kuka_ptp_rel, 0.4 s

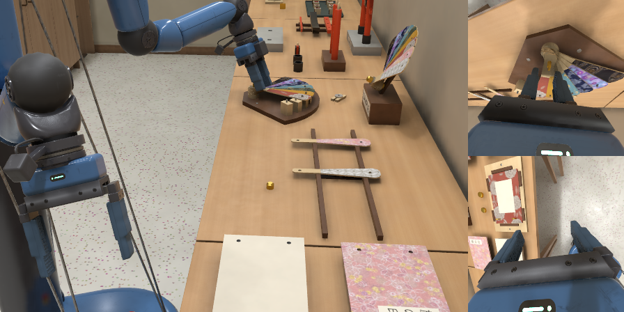R joints 43 -7 129 0 -98 -149, 355 -473 992, 31 -29 -91, -93 -30 -22, 94. L joints 57 5 94 24 -92 -71, 383 515 876, 40 -12 -91, 28 96 0, 31. Torso joints 756. Base. Camera 679 -992 1435, -22 86 -46, 97 25 0

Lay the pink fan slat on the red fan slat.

L: PTP_REL {A1 -0.01, A2 0.05, A3 0.79, A4 0.01, A5 -0.76, A6 0.35}
L: GRIP(35.8)
